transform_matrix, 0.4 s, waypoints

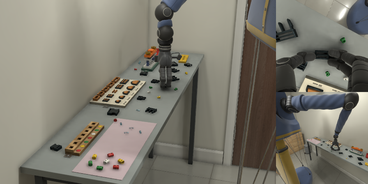R 386 -669 6, 0 0 -100, -3 100 0, 34, tips 0 -30 159, 15 27 160, -15 27 160. Base. Camera 648 1337 722, -6 -93 -35, -100 6 1
matrix: -1.000 -0.028 -0.004 0.386 -0.028 1.000 0.005 -0.669 0.004 0.005 -1.000 0.006; gripper: 0.034; thumb: 0.000 -0.030 0.159; index: 0.015 0.027 0.160; middle: -0.015 0.027 0.160
base: 0.000 0.000 0.000

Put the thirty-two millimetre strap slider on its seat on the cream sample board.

matrix: -1.000 -0.019 -0.005 0.390 -0.019 1.000 0.006 -0.667 0.005 0.006 -1.000 0.051; gripper: 0.020; thumb: 0.000 -0.023 0.156; index: 0.015 0.021 0.158; middle: -0.015 0.021 0.158
